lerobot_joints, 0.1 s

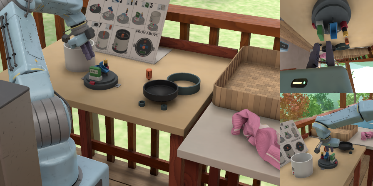R joints -53 57 -50 74 -6 83 70, 611 212 918, 1 -41 -91, 100 9 -3, 18. Torso joints 477. Camera -670 -627 1572, 79 39 -47, 44 -90 0
{"j1.pos": -52.7, "j2.pos": 57.4, "j3.pos": -50.3, "j4.pos": 73.9, "j5.pos": -5.6, "j6.pos": 83.1, "j7.pos": 69.8, "grip.pos": 25, "t1.pos": 477.2}

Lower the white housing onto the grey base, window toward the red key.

{"j1.pos": -48.8, "j2.pos": 56.3, "j3.pos": -45.9, "j4.pos": 68.2, "j5.pos": -4.7, "j6.pos": 86.8, "j7.pos": 63.7, "grip.pos": 25, "t1.pos": 477.2}
